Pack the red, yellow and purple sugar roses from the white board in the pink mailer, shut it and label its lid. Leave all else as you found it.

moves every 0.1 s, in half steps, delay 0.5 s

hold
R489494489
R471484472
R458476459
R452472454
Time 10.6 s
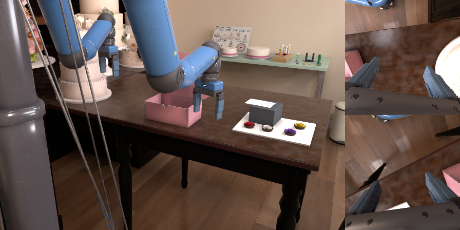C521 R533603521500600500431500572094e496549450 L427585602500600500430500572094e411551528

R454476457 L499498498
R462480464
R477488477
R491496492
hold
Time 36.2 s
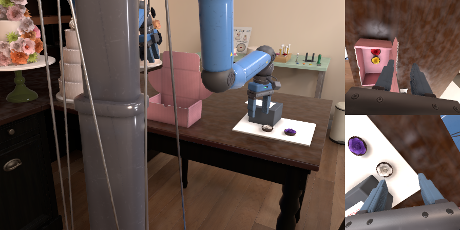C521 R589610539501600501415501447066e535556477 L479570611524596514548476585036e439546535

R542506495
hold
R500498500500500500500
hold
R500502500500500500497
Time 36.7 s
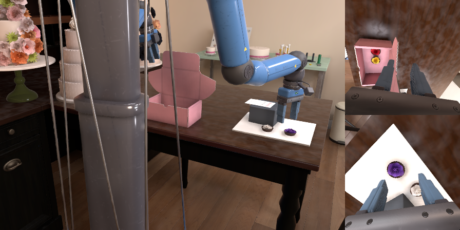C521 R616614535500600500415500447066e551552486 L479570611524596514548476585036e439546535

R500520500500500500496
R500538500
R500542500
R499538498502500499497
R499534498
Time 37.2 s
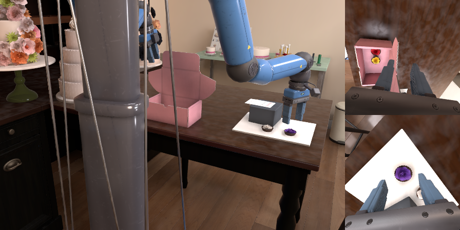C521 R619614534500600500415500447066e554551488 L479570611524596514548476585036e439546535

R499530498
R500516500
hold
R500500500
R499500498500500500497
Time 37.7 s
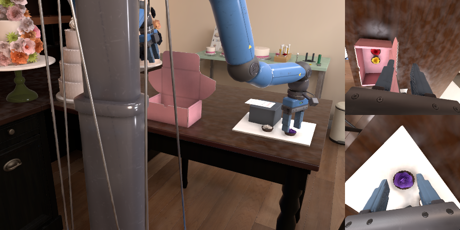C521 R619624534500600500415500447059e555550488 L479570611524596514548476585036e439546535

R499500498500500500496
hold
R500500500500500500497
hold
R500498500500500500497
hold
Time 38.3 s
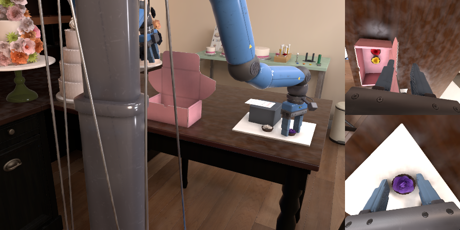C521 R619627534500600500415500447059e556550489 L479570611524596514548476585036e439546535

R500500500500500500497
hold
hold
hold
hold
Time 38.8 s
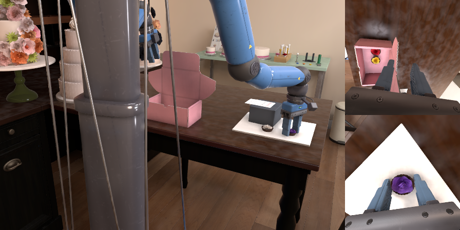C521 R619627534500600500415500447048e556550489 L479570611524596514548476585036e439546535

R494462502
R482428503
R453430511
R422450517
R404468523
R398480525
R397486524
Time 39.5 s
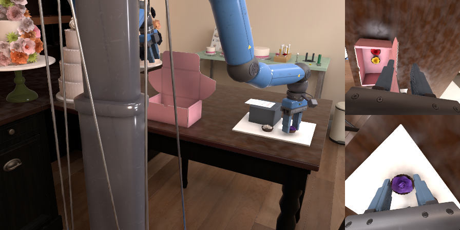C521 R618622535500600501415500447047e555551488 L479570611524596514548476585036e439546535

R397486524
R396486525
R396486525
R394484523
R397484524
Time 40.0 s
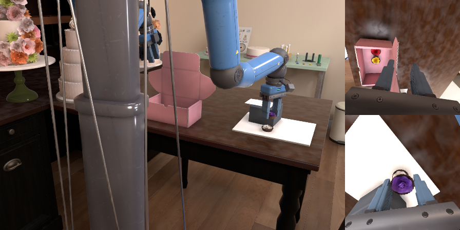C521 R595611540501600500415501447047e542555482 L479570611524596514548476585036e439546535

R397488527
R399490533
R400492537
R401494541
R403496547
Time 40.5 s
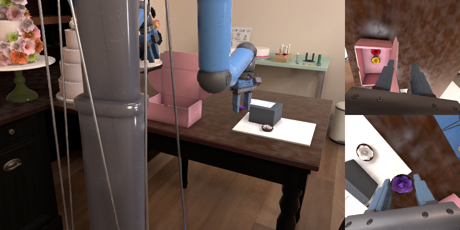C521 R567607546501600500415501447047e532556476 L479570611524596514548476585036e439546535

R406498552
R408500554
R409502555
R417502549
R431500541
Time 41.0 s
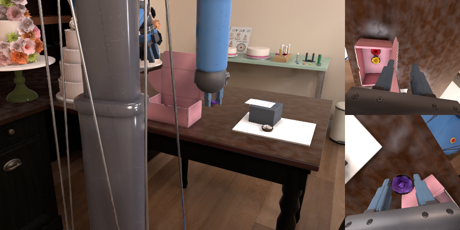C521 R540605556501600500415501447047e529556476 L479570611524596514548476585036e439546535

R460500523
R488498507
R500498500
hold
R500504500
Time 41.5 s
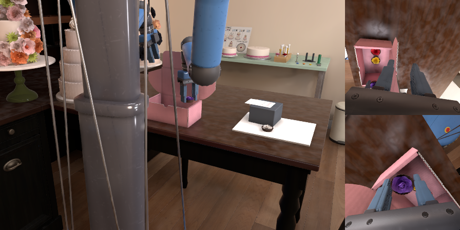C521 R517605570501600500415501447047e526554489 L479570611524596514548476585036e439546535

R498528501
R498554501
R500566500
R500566500
R502558499500500500500
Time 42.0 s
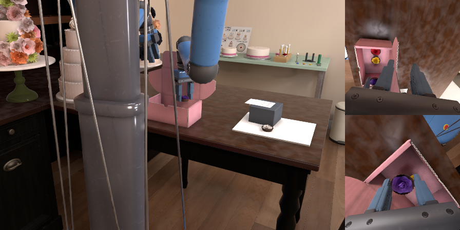C521 R513605572500600500415500447047e524553493 L479570611524596514548476585036e439546535

R500550500
R500538500
R500524500500500500513
R500512500
hold
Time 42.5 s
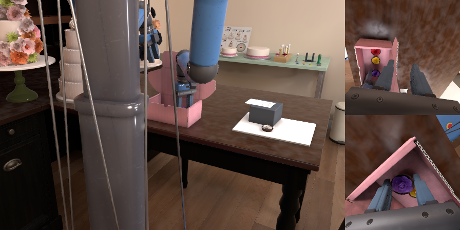C521 R513621572500600500415500447047e524553493 L479570611524596514548476585036e439546535

hold
hold
hold
hold
hold
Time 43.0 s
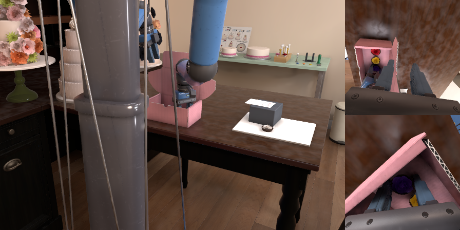C521 R513628572500600500415500447047e524553495 L479570611524596514548476585036e439546535

R500464500
R502428499
R503410498500498500500
R508404497502496499495
R521404491504490499500
R535410483509484498487
R548416478510478497500
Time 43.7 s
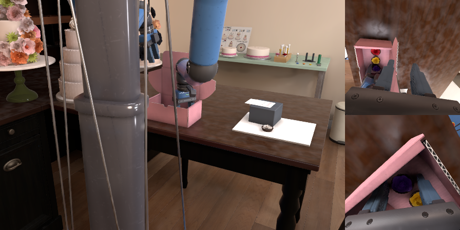C521 R513625572500600500415500447060e524553494 L479570611524596514548476585036e439546535

R557422476512472496493
R562424482516468495500
R564424491516468495497
R561426514518468494500
R557432534518466494500
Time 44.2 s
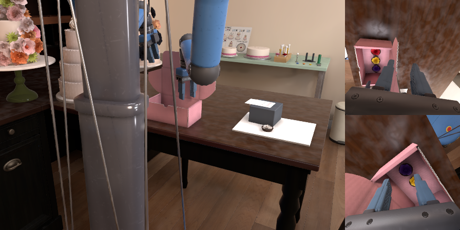C521 R518600570500600504419503441047e526554489 L479570611524596514548476585036e439546535

R547444547515470496500
R534458547510478497500
R518478529505488496500
R506492511502496499500
hold
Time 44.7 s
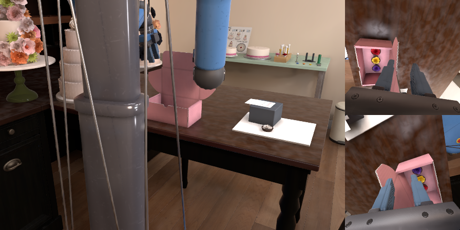C521 R534579568501598520439516422037e529555484 L479570611524596514548476585036e439546535

hold
R499500498
hold
hold
R497500500
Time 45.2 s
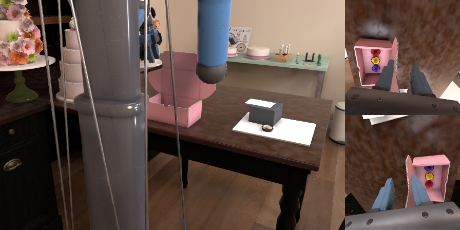C521 R542570577499596528454524415037e532554492 L479570611524596514548476585036e439546535

hold
R499500498
hold
hold
R498522504492500506500 L497520500489498506500
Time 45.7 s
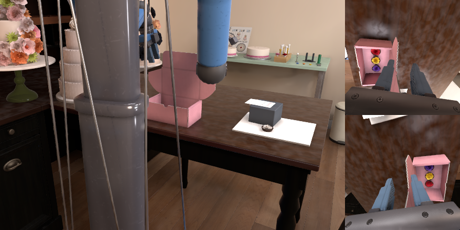C521 R542570577499596528454524415037e532554492 L479570611524596514548476585036e439546535

R496542508483498511496 L494542499481496512496
R496550508479498512500 L497552500479496512500
R495550506480500510500 L500550497480498510500
R495548504482500509500 L502546496482498509500
R494540499483500508496 L504542495486500508500
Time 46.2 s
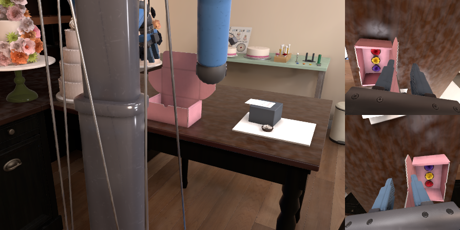C521 R541570577499596528454524415037e531554492 L479570611524596514548476585036e439546535

R496522498491500505500 L502524496494500505496
R499506498498500501496 L500506497498500501500
R499500498500500500500 L500498500500500500496
R499500498500500500496
L500500500500500500496
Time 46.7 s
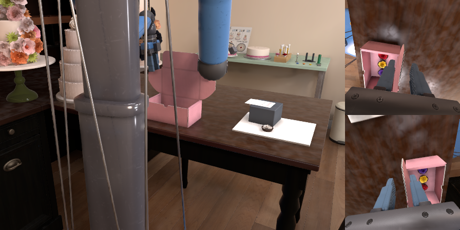C521 R540583579489599510453504412033e533552498 L479583611514599496547497588032e442542540

R500500500500500500496 L500500500
R500498500 L500500500500500500496
R500498500500500500496
L499498498500500500496
R500500500500500500497
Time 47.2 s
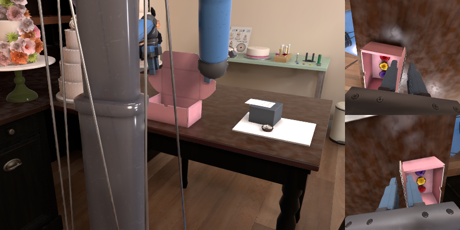C521 R539586578487599506453499412021e533551499 L479586610512599493547501588024e442541542

L500498500500500500497
R500500500500500500497
L500500500500500500497
R499498498500500500497
L500500500500500500497
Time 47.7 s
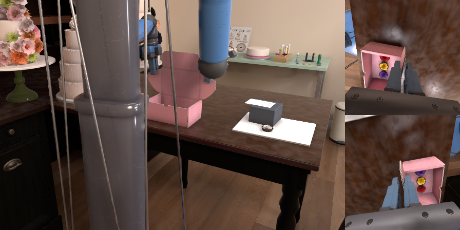C521 R539586578487599506453499412013e533551500 L479586610512599493547501588012e442541542

hold
R500500500500500500506
L500500500500500500506
hold
hold
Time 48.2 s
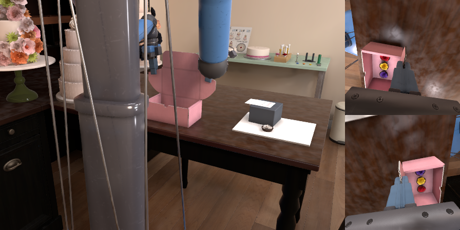C521 R539586578487599506453499412003e533551500 L479586610512599493547501588003e442541542

hold
hold
hold
hold
R496500495500516500500 L498500494500484500500
R493500491500532500500 L496500488500466500500
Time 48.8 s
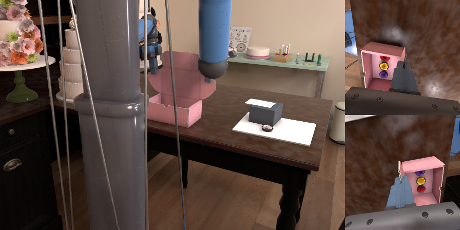C521 R539586578487599506453499412002e533551500 L479586610512599493547501588002e442541542

R491498489500538500500 L496500485500460500500
R491498489500540500500 L496500485500462500500
R490500490500540500500 L497500487500462500500
R488500491500538500500 L499500486500460500500
R488500491500538500500 L499500486500460500500
R488500491500540500500 L502500486500462500500
R488498494498540501500 L502500486500462500500
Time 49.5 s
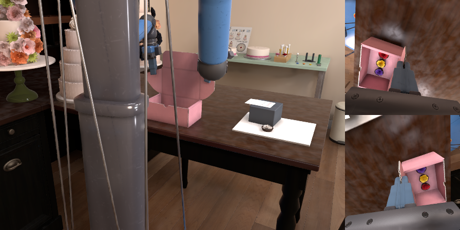C521 R538586577489599508437499422003e533552497 L478586609513599495528501596002e441543539

R486498495498538501500 L503500485500460500500
R486500495500538500500 L505500486500460500500
R486500495500538500500 L505500486500462500500
R486500498500538500500 L505500486500462500500
R486500498498538501500 L507500487500462500500
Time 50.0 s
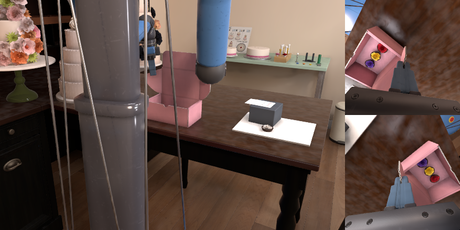C521 R536586574493599512413500451003e531554492 L478586605514599501492500600002e440546533

R484498499498538501500 L509500488500462500500
R486500501500538500500 L509500488500462500500
R486500501500538500500 L510500490500462500500
R486500501498538501500 L510500490500462500500
R485500504498538501500 L510500490500462500500
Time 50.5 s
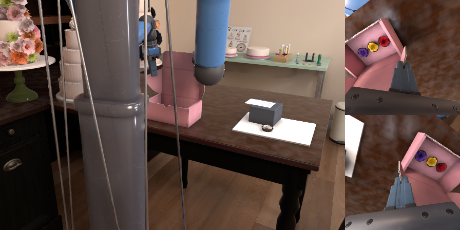C521 R532586573498599514401500485003e529554490 L479586601512599506456500590002e439549528

R485500504500538500500 L510502490500462497500
R484502499508536497500 L507504487508466494500
R483506491518530494500 L503508480517470489500
R481512482527520489500 L496514475523480484500
R482516473532510486500 L490518470529490482500
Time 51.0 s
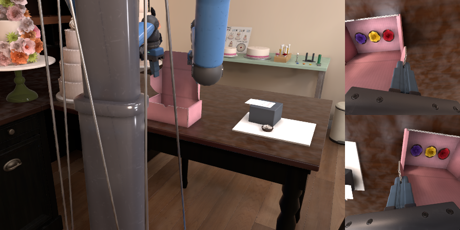C521 R529586573503599513402500522003e528554490 L481586599509599510426500568002e440550525

R484520472533502484500 L488520471534498482500
R486520475532500483500 L488522474534500482500
R487522480532498483500 L488524479534500482500
R489526483532498483500 L491526482535502483500
R492528483534498482500 L492528483535502483500
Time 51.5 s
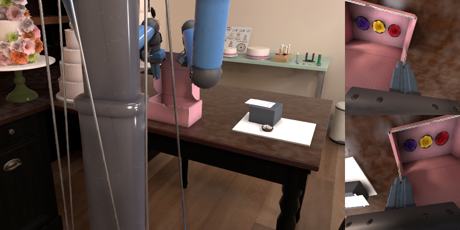C521 R524588572513596523414500550003e526556483 L482587595512596524410500543002e436554515

R492528483534498482500 L491530485535504483500
R493530485533496480500 L491530485535506486500
R495532486531494478500 L490532487536506487500
R497532487531494478500 L493532491536506487500
R498530491527496479500 L494530492534504489500
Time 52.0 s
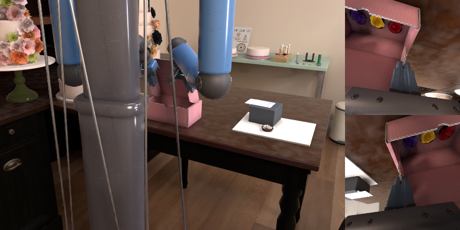C521 R521593566529581552414498551003e531556461 L479593588527581553409502542002e421557490

R499518496516496488500 L496518495519504495500
R500502500500498500500 L500500500501502502500
R502486503483500508500 L502484506485500509500
R505476506473500514500 L505474509474500515500
R506470511468500517500 L506470511471500518500
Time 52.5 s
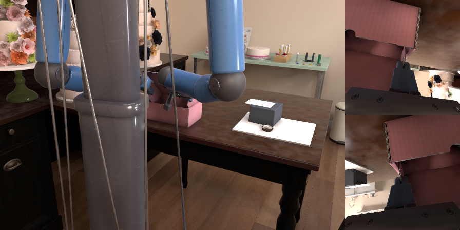C521 R519601562540554575412500547003e538555452 L477601585539554574411500546002e411554475

R506472511469500516514 L506472511472500516514
R503482508482500509500 L503482508482500509500
hold
L500498500500500500500
R499498498500500500500
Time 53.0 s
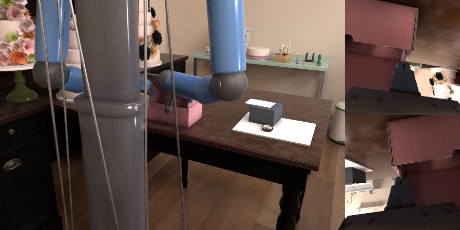C521 R520601562538557573411502545003e538555451 L476601585538557572412498548002e411554476

hold
R500500500
hold
hold
hold
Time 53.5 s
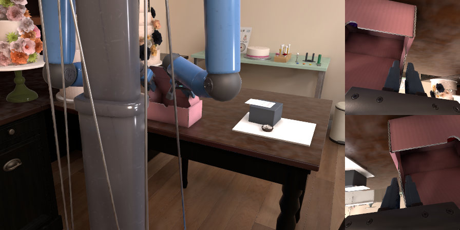C521 R521597563534569564411502545017e535555453 L477597586534570563412498548016e415555481

hold
hold
hold
R502498499
hold
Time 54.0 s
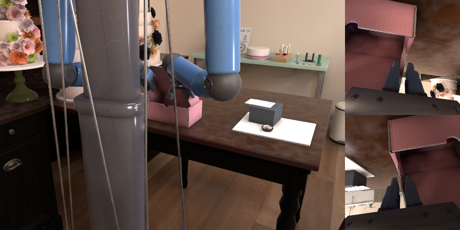C521 R520597563534569564411502545017e535555454 L477597586534570563412498548016e415555481

hold
hold
R490478480 L490480480
R485460461500496500500 L479462466501502502500
R513464452498482501500 L470466475503514510500
R547480453498468501500 L467480493505524519500
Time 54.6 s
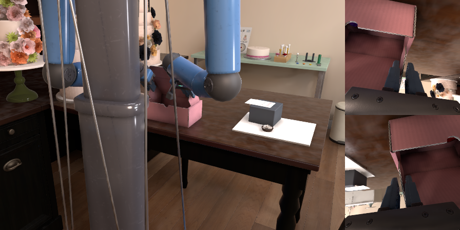C521 R521597563534569564411502545017e535555453 L477597586534570563412498548016e415555481

R556492472497462500500 L466492506506528524500
R550500499499462498500 L470496513506530524505
R538506533500462500500 L474496515506532524500
R528510562499462498503 L475494514506532524513
R522514584499458498500 L481492515507532525500
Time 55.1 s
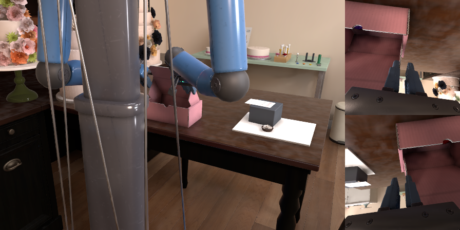C521 R522590555527570566407502537017e539553447 L472591582535570562416493554016e412554476

R520518591497454500510 L487488513507532525524
R513522596497450500500 L496484511507530525500
R506524599497446500510 L502482509507530525520
R495528598497444500500 L509480508506532524500
R485530598497446500513 L515476509506532524524
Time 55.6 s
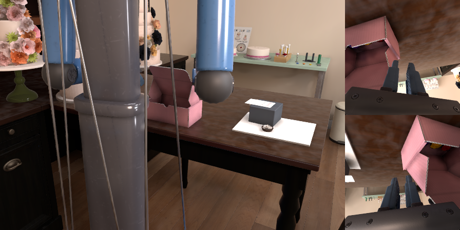C521 R533592562502571570400502501017e527552438 L465589584536575556439473575027e416555477

R472532595499448498500 L523474507506530524500
R462536588499448498505 L531476501506530524517
R447548566497448500500 L544482491508532524500
R438556540497452500500 L558486483508532524500
R439558516497458500500 L574494471504530522500
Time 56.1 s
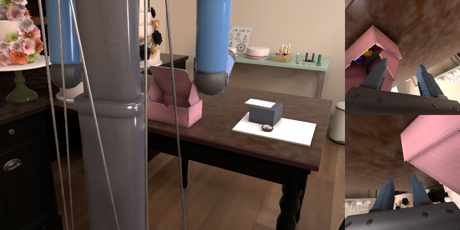C521 R535599589469573561411501454043e529557472 L465584587534580550472458586069e419556483

R448550502499466498500 L587500463503526520500
R469530496499482498500 L594504458506526521500
R489512496499494498500 L593504456507526519500
R500502497 L583504461505524516500
L567504469503520513500
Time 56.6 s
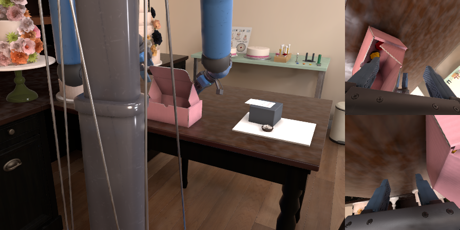C521 R522611607445573539442500418055e537548506 L477579585529584546509450586094e422557492

L537502482501512507500
L511500494
hold
hold
hold
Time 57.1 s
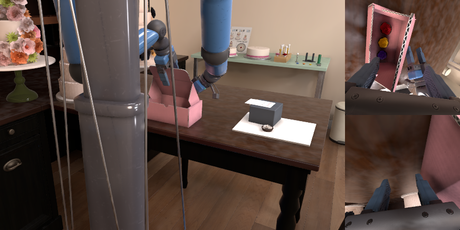C521 R516617607441574532453500412055e537543516 L501580575524587544538450578094e429556499

R494500489 L509504515
R489500483 L518508529498498501500
R492500486 L516512528500498500500
L509516518503500498500
R499500498500498500500 L502520506508500497500
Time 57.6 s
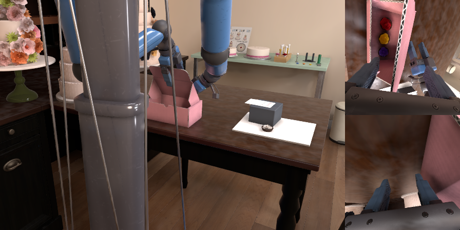C521 R516617607441574532453500412055e537543516 L504581573523587543541451577094e431556501

L495524494509500495500
L493532491511500494500
L495540494514500492500
L498548501517500492500
L503552508517500492500
